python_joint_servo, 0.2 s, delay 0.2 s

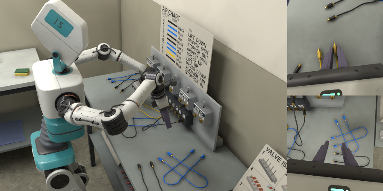R joints 132 64 -115 106 -82 87 47, 480 -349 1080, 28 -4 -96, -14 -99 0, 46. L joints 98 8 -128 55 -76 92 150, 547 232 880, -16 48 -86, 95 32 0, 14. Torso joints 363. Base. Camera -124 -1472 2010, 34 78 -52, 92 -39 1
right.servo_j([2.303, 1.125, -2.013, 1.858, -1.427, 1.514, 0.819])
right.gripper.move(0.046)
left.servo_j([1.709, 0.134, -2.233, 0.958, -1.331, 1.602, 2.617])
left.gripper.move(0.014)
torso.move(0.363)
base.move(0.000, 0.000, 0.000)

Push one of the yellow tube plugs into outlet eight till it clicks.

right.servo_j([2.302, 1.125, -2.013, 1.857, -1.427, 1.513, 0.819])
left.servo_j([1.862, 0.103, -2.183, 1.155, -1.374, 1.608, 2.576])
left.gripper.move(0.000)
